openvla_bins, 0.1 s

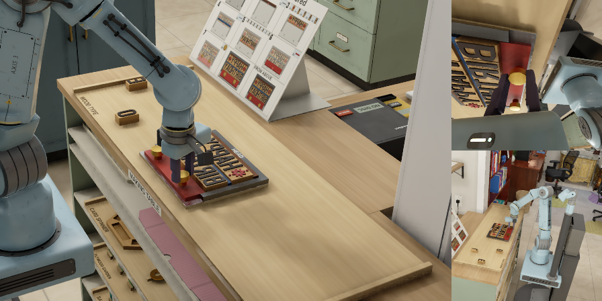R -95 49 1497, -3 86 52, -64 38 -67, 28. Camera 860, 3 -86 -51

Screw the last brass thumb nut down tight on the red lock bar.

128 128 128 128 132 130 0
